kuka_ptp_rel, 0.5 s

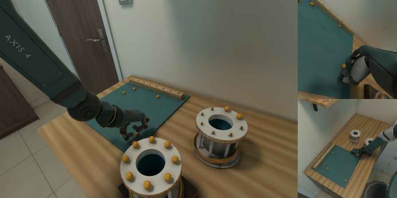R joints 3 37 126 -22 0, 557 -8 21, 4 0 -100, 100 -5 4, 15, tips 17 26 106, 17 68 108, 7 43 74. Torso joints 619. Base. Camera 403 -362 425, 44 70 -57, 79 -61 -13

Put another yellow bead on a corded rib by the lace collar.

PTP_REL {A1 -0.22, A2 2.96, A3 -1.36, A4 -1.60, A5 0.17}
GRIP(4.9)
SET_thumb({thumb_x 0.5, thumb_y 5.7, thumb_z 0.6})
SET_index({index_x 1.5, index_y -10.5, index_z 0.2})
